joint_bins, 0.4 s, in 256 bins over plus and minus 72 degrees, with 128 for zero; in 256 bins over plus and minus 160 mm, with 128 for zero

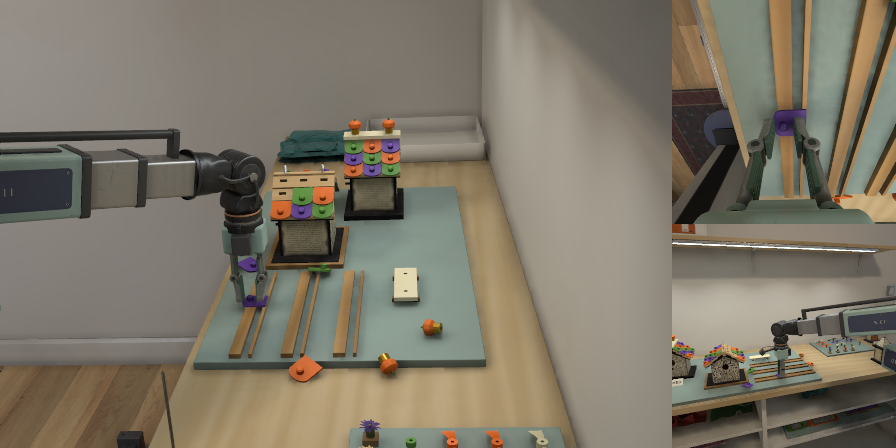R joints 47 79 74 74 0 -79 -46, 455 -437 45, 0 0 -100, -1 -100 0, 24. Torso joints 700. Base. Camera -977 -720 730, 93 8 -36, 6 -100 -5

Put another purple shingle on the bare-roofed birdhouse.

128 128 128 128 128 128 129 0 128 128 128 128
